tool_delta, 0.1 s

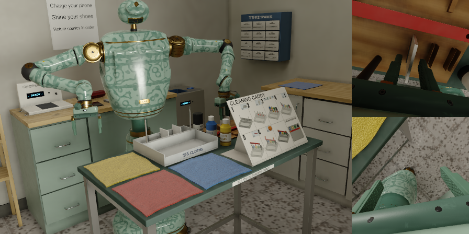R -455 496 1548, 2 99 -16, -100 0 -9, 110. L 252 539 1835, 1 100 0, -79 1 -61, 32. Base. Camera 610, -1 27 96, 100 5 0

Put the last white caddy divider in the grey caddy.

R500500500 L500500500500500500468
